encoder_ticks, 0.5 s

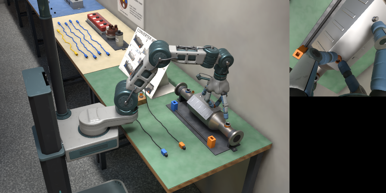R joints 10 14 27 76 -14 78 -11, 628 -172 157, -1 6 -100, 100 1 0, 8, tips 0 -13 157, 97 0 156, 0 14 157, -98 0 156. Torso joints 578. Base. Camera -210 -1246 1118, 33 75 -57, 92 -40 0
2161,2204,2353,2916,1890,2936,1928,8,0,-13,157,97,0,156,0,14,157,-98,0,156,578,0,0,2048

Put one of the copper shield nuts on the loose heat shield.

2071,2282,2342,2934,2036,2912,2524,0,0,-6,153,97,0,156,0,2,151,-99,0,155,578,0,0,2048
